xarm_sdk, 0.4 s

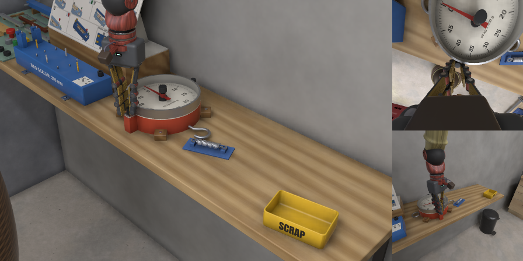R 563 -69 78, -1 0 -100, 25 -97 0, 14. Camera -236 -845 723, 68 48 -55, 58 -82 0
arm.set_servo_cartesian([562.6, -69.4, 78.0, -179.8, 0.7, 14.7])
arm.set_gripper_position(91)

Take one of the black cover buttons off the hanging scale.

arm.set_servo_cartesian([560.6, -69.4, 106.1, -179.8, 0.5, 14.8])
arm.set_gripper_position(3)
